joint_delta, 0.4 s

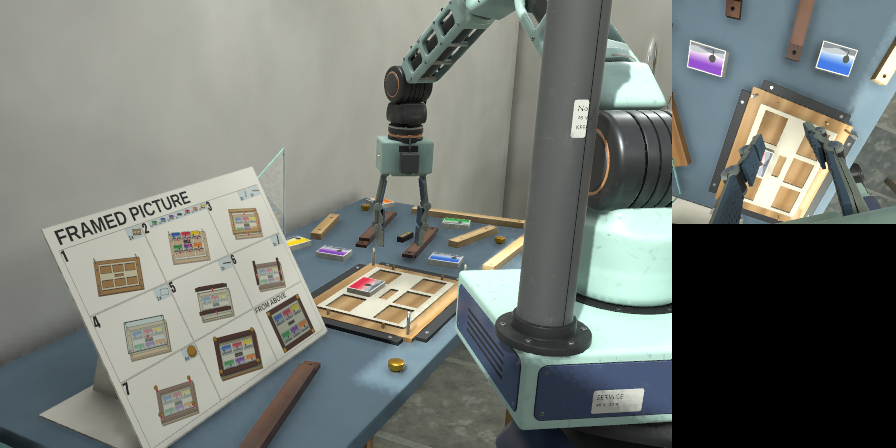R joints -3 50 14 79 -13 52 20, 608 120 95, 0 1 -100, 1 -100 -1, 63. Torso joints 384. Base. Camera -696 421 516, 95 -13 -29, -13 -99 2

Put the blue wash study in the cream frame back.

R607616589296413607011500
